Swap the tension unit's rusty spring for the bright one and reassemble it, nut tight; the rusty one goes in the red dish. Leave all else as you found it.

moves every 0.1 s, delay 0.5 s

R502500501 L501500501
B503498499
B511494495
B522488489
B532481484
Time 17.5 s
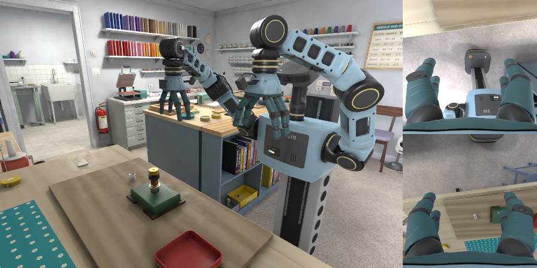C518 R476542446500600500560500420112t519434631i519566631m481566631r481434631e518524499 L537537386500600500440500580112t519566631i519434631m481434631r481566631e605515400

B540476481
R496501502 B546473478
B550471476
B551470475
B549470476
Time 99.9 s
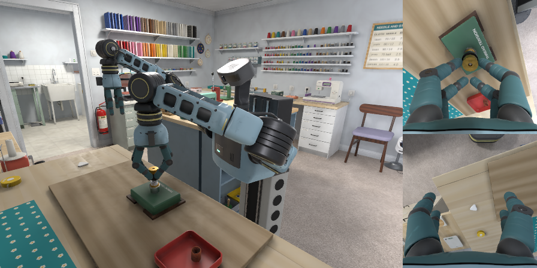C518 R414542466500600500546500411112t519434631i519566631m481566631r481434631e464524511 L470567380500600500591500542028t519523631i519479631m481488628r481510627e540539366

L500499512500426500500m500496501r500504501e501488508
L498499512500426500500e499488510
L495499511500426500500e497487511
L493500510500426500500e495488513
L491499508499426500500e494487514
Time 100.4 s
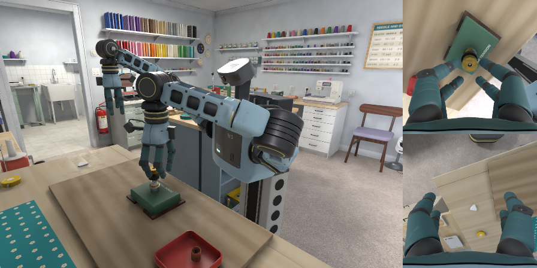C518 R414542466500600500546500411112t519434631i519566631m481566631r481434631e464524511 L472567384500600500503500600030t519524631i519477631m481479630r481520631e543534367

L490500505499425500500e493488514
L489499503499425501500e492489515
L489499500500426501500e492490515
L490499497500426501500e493490515
L491499494500426500500e493490514
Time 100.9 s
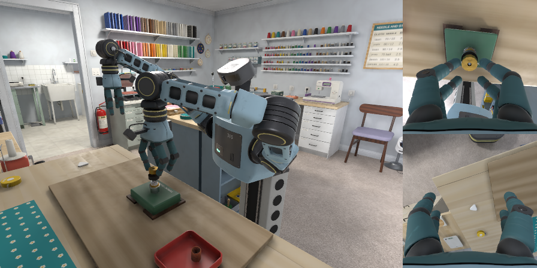C518 R414542466500600500546500411112t519434631i519566631m481566631r481434631e464524511 L469567389501600500407501536030t519523631i519477631m481477631r481522631e542529372

L493500493500426500500e493496509
L495499491500426500500e493499505
L497499490500426500500e495503500
L499499489500426500500e496504497
L502500489500426500500e499503497
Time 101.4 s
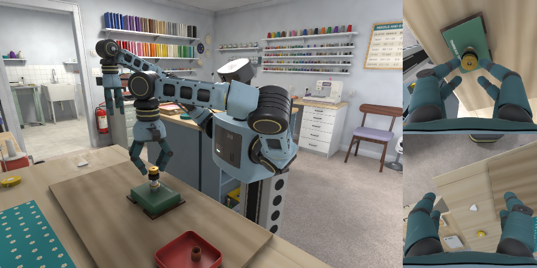C518 R414542466500600500546500411112t519434631i519566631m481566631r481434631e464524511 L464567388500600500427500432030t519523631i519477631m481477631r481522631e540524378

L505500490499426500500e501504495
L507500491499426500500
L509500492500426500500
L509500494500440500500
L506499497500463500500
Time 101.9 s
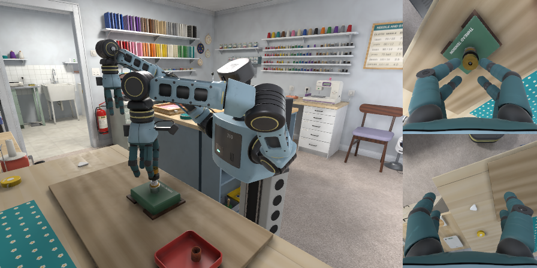C518 R414542466500600500546500411112t519434631i519566631m481566631r481434631e464524511 L463567383500600501530501404030t519523631i519477631m481477631r481522631e539524379

hold
hold
hold
hold
Lt500495500i500504500m500504500r500495500
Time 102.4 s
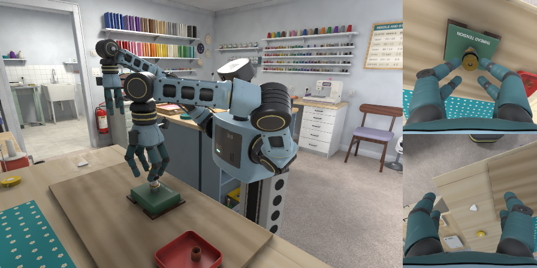C518 R414542466500600500546500411112t519434631i519566631m481566631r481434631e464524511 L466567380500600500592500461030t519523631i519477631m481477631r481522631e542523379

hold
Lt500494500i500504500m500504500r500495500
Lt500500499i500504500m500504500
Lt500496499i500503499m500503499r500497499
Lt500493497i500508497m500507497r500492497
Lt500491497i500510496m500509496r500490496
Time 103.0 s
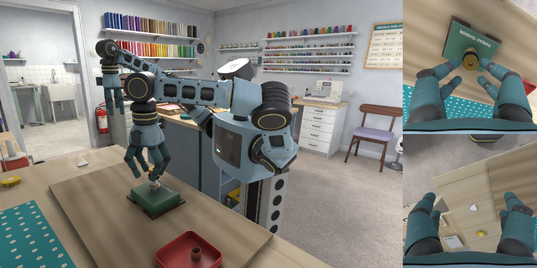C518 R414542466500600500546500411112t519434631i519566631m481566631r481434631e464524511 L466567380500600500593500462027t519521631i519478631m481479631r481521631e542523379

Lm500508497
L499499502500513500500t500491497i500511496m500506498r500494497
L496499504500537500500r500497499
L494499507500559500500
L493499510500570500500
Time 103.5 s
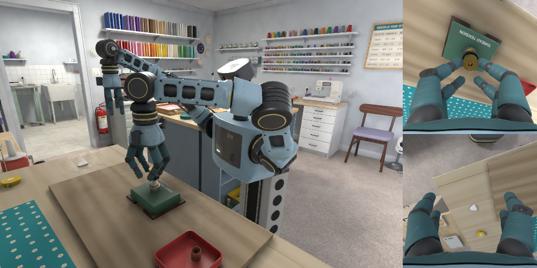C518 R414542466500600500546500411112t519434631i519566631m481566631r481434631e464524511 L466567380500600500593500462021t519519631i519482630m481487629r481512629e542523379

L495499512500573500500
L497499513500574500500e492508496
L500499513500574500500e494507496
L503499513500575500500e496508495
L505499512500575500500e498509493
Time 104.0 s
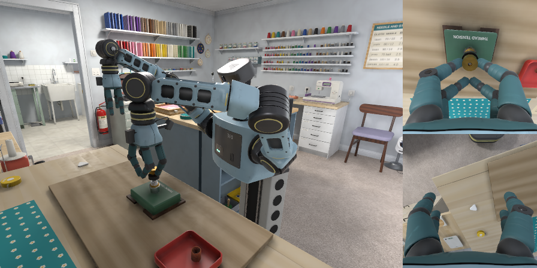C518 R414542466500600500546500411112t519434631i519566631m481566631r481434631e464524511 L464567381500600500557500418020t519518631i519482630m481492627r481507627e539526377

L507499511500574500500e499509492
L510499509500574500500e501509491
L511499507500574500500e502510490
L512499504500574500500e503510490
L513499502500574500500
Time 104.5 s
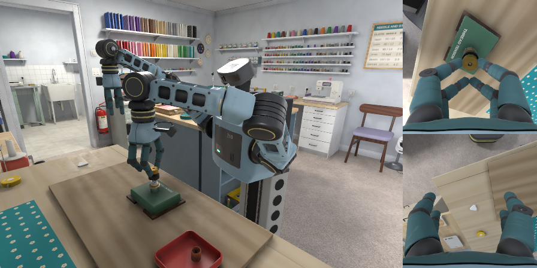C518 R414542466500600500546500411112t519434631i519566631m481566631r481434631e464524511 L464567387500600500441500419020t519518630i519482630m481492627r481507627e538529374

L513499499500575499500
L512499496500575499500
L511499494500574500500
L509499492500574500500e503510492
L507499490500574500500e505503496
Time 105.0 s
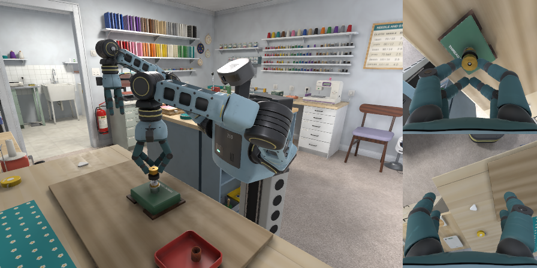C518 R414542466500600500546500411112t519434631i519566631m481566631r481434631e464524511 L468567389500600500402500518020t519518630i519481630m481492627r481507627e539533370

L504499489500575500500e503502498
L501499489500575500500e502499500
L499500489500575500500e499501500
L496499490500574500500e496502500
L494499491500574500500e495500502
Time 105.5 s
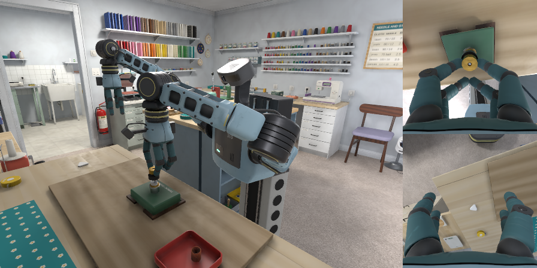C518 R414542466500600500546500411112t519434631i519566631m481566631r481434631e464524511 L472567385500600500473500596020t519518630i519481630m481492627r481507627e541538366

L492499493500574500500e492501503
L490499495500575501500e490503503
L491499497500561501500
L495499499500537500500
L498499501500516500500
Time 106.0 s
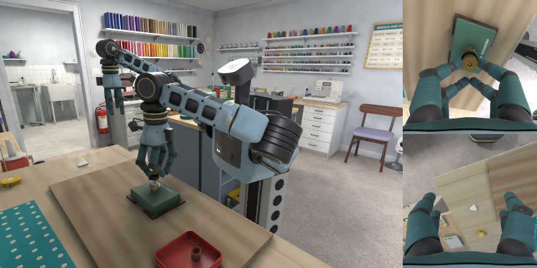C518 R414542466500600500546500411112t519434631i519566631m481566631r481434631e464524511 L471567381500600500575500566020t519518630i519481630m481492627r481507627e541538365

hold
hold
hold
L501499501500498500500t500496499i500506498
L502499501500493500500t500501500i500501500m500499500
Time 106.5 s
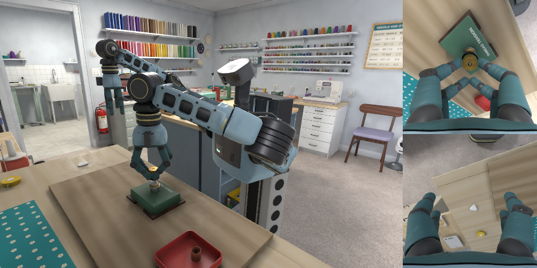C518 R414542466500600500546500411112t519434631i519566631m481566631r481434631e464524511 L468567379500600500600500506020t519518630i519482630m481492627r481507627e538540366

L505499502500472500500t500502500i500498500m500498500r500502500
L508499504500450500500t500504500i500496500m500496500r500504500
L510499506500434500500e510492500
L510499508499428500500i500498500e510490502
L509499510500426500500t499500500m500493502r500509502e509489503
L507500511500426500500t500500501m500491503r500510503e507490504
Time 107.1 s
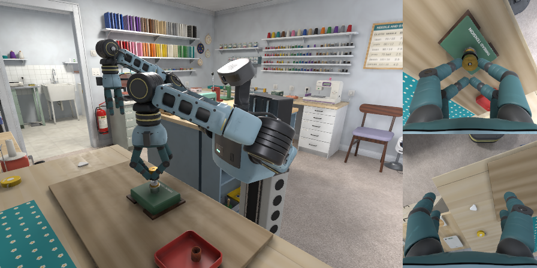C518 R414542466500600500546500411112t519434631i519566631m481566631r481434631e464524511 L468567379500600500599500516023t519520631i519481630m481491627r481507627e539539366

L504500512500426500500m500491503r500510503e504489506
L501499512500426500500r500507502e502489508
L499499512500426500500i500499501m500496502e499488510
L496499512500426500500r500503501e497488511
L494499511500426500500e496487512
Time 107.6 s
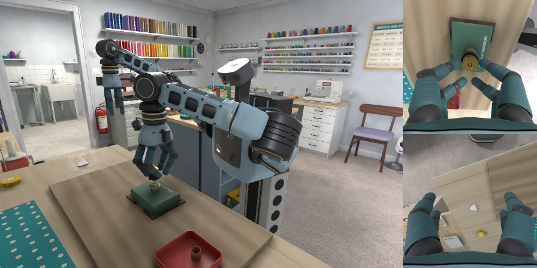C518 R414542466500600500546500411112t519434631i519566631m481566631r481434631e464524511 L472567382500600500546500589029t518523631i519478630m481486628r481513628e543535366

L492499509500426500500t500500499e494487513
L491499506500426500500e493487514
L490500504500426500500e492488515
L490499501499426500500e492489516
L489499498499426500500e492490516
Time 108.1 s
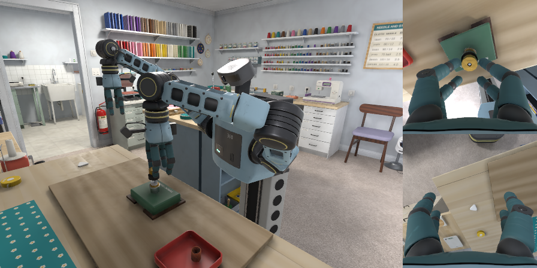C518 R414542466500600500546500411112t519434631i519566631m481566631r481434631e464524511 L471567387500600500440500580030t519523632i519477631m481477631r481522631e543530370

L490499496499426500500
L491500494500426501500e492497508
L494500492500426501500e494499505
L496500490500426500500e494502501
L499499489500426500500e495504498
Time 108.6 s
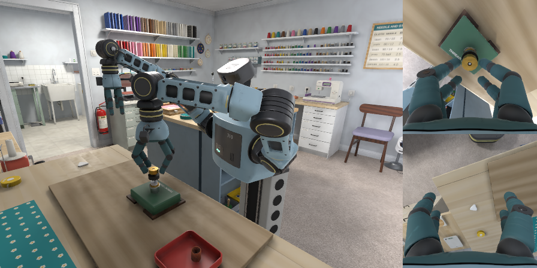C518 R414542466500600500546500411112t519434631i519566631m481566631r481434631e464524511 L466567389501600500404501471030t519523631i519477631m481477631r481523631e541525377

L501499489500426500500e497503498
L503499489500426500500e500504496
L505499490500430500500e502501498
L505500494500451500500
L503500497499475500500
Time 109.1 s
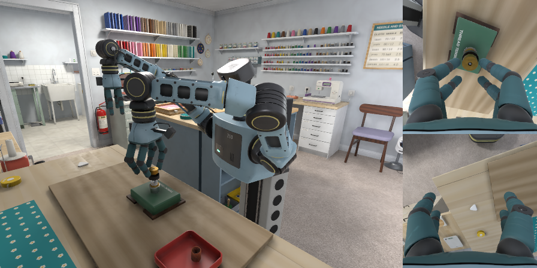C518 R414542466500600500546500411112t519434631i519566631m481566631r481434631e464524511 L463567385500600500474500403030t519523631i519477631m481477631r481523631e539524379

hold
L501499501500498500500
hold
hold
Lt500496500i500506500m500506500r500496500
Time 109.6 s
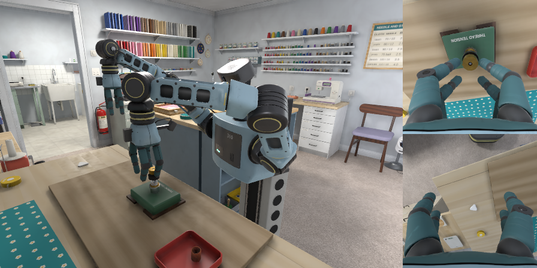C518 R414542466500600500546500411112t519434631i519566631m481566631r481434631e464524511 L464567381500600500566500425030t519523631i519477631m481477631r481523631e540524378

hold
Lt500496500r500495500
Lt499500500i500502499m500502499r500499500
Lt500497499i500506498m500505498r500496499
Lt500493498i500511496m500510496r500491497
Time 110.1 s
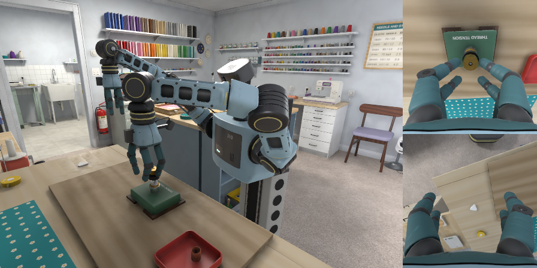C518 R414542466500600500546500411112t519434631i519566631m481566631r481434631e464524511 L464567381500600500567500426026t519521631i519479631m481479631r481521631e540524378

L501500501500504500500t500491497i500513495m500512496r500489496
L499500504500525500500
L498500508500549500500t500491497i500514495m500506498r500494498
L498499511500566500500
L499499512500572500500
L502500512500574500500
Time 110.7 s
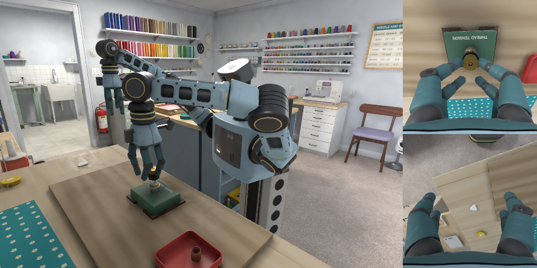C518 R414542466500600500546500411112t519434631i519566631m481566631r481434631e464524511 L464567381500600500567500426022t518520631i519482631m481488629r481514629e540524378

L504500512500575500500e497507494
L507499511500575500500
L508500510500574500500
L510500507500574500500
L512500505500574500500
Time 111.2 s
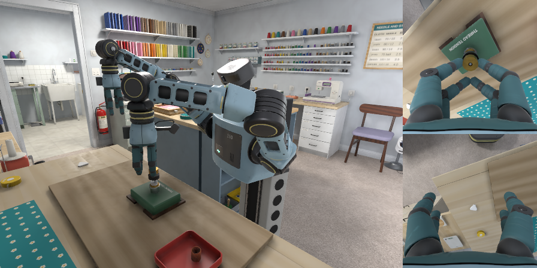C518 R414542466500600500546500411112t519434631i519566631m481566631r481434631e464524511 L463567385500600500494500400021t518519630i519482631m481494627r481508627e538528376

L512499503500574500500e505510489
L512499501501574500500e505510490
L512499498501575500500e505510490
L511500496500575500500e504512490
L509500493500575500500e502512491
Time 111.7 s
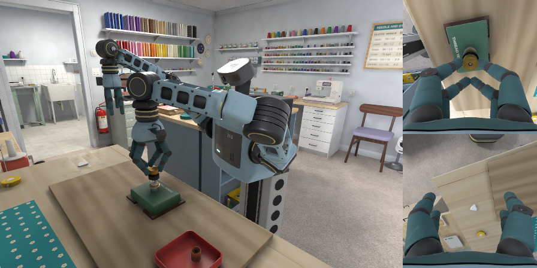C518 R414542466500600500546500411112t519434631i519566631m481566631r481434631e464524511 L466567388500600500407500463020t519519630i519482631m481494627r481508627e538532371

L508500492500574500500e501512492
L505500490500574500500e502506495
L503500490500574500500e501504497
L500499489500575500500e501500500
L498500490500575500500e498501500
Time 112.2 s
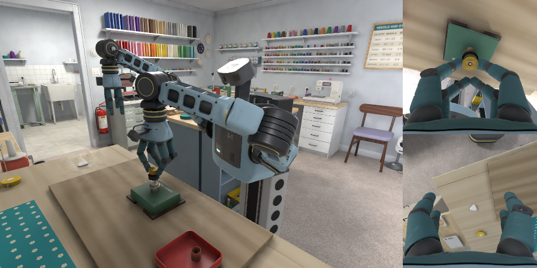C518 R414542466500600500546500411112t519434631i519566631m481566631r481434631e464524511 L471567388500600500426500568020t519519630i519482631m481494627r481508627e541536367

L495500491500575500500e495502501
L493500492500575500500e493500503
L491500495499575500500e491501504
L491499497499570500500e489502503
L494499499500550500500e491503502
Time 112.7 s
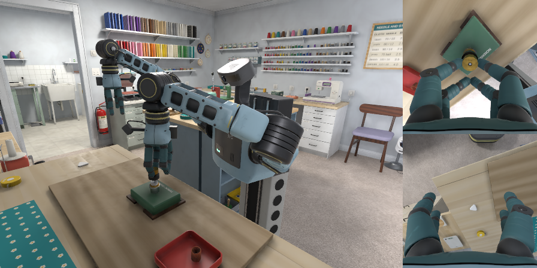C518 R414542466500600500546500411112t519434631i519566631m481566631r481434631e464524511 L472567383500600500529500596020t519519630i519482631m481494627r481508627e542538365

L497500500500526500500
hold
hold
hold
L501499501500498500500t500494499i500511497r500499500
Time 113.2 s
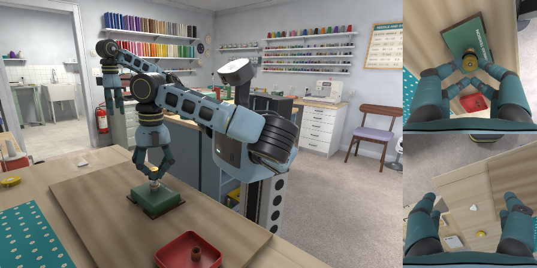C518 R414542466500600500546500411112t519434631i519566631m481566631r481434631e464524511 L469567379500600500598500519020t519519630i519482631m481494627r481508627e539539366

L502499501500493500500t500498500i500504499m500501500
L506499502500473500500t500501500i500499500m500499500r500501500
L509500504500450500500t500503499i500497500m500497500r500503500
L511500506500434500500t500504499i500496499m500496500r500504500
L510499508500428500500t500503500i500497500e510491502
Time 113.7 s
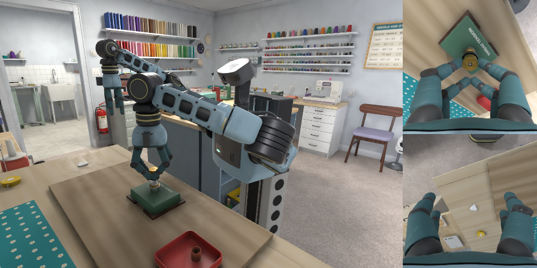C518 R414542466500600500546500411112t519434631i519566631m481566631r481434631e464524511 L468567379500600500600500505021t519519630i519482631m481494627r481508627e539539366

L509499510500427500500t500500501i500498500m500492501r500506501e509488504
L506499511500426500500m500490502r500508502e507488505
L504499512500426500500t500499500m500489503r500509502e504488506
L501499512500426500500t500501500r500507502e502488508
L499500512500426500500t500501500m500495502r500505502e499488510
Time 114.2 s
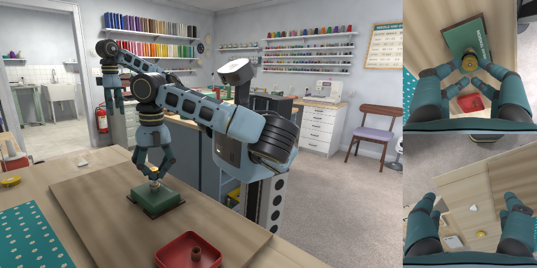C518 R414542466500600500546500411112t519434631i519566631m481566631r481434631e464524511 L471567381500600500573500569029t518523630i519478631m481491627r481512628e542537366

L496500512500426500500m500497501e497487512
L494499510500426500500e495487513
L492499508500426500500e494487514
L491499506500426500500m500499500e493488515
L490499504500426500500e492488516
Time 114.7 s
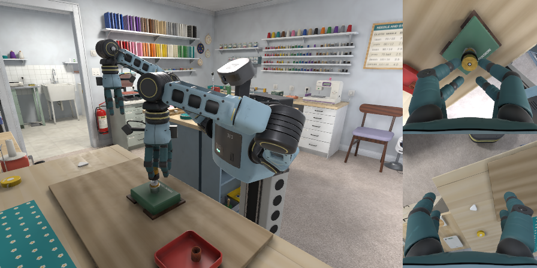C518 R414542466500600500546500411112t519434631i519566631m481566631r481434631e464524511 L472567385500600500481500598029t518523631i519477631m481480630r481521630e544532369

L490500501500426500500e492488516
L490499499499426500500
L490500496499426500500e491495510
L491499494499426500500e491498507
L493500492500426500500e492503502
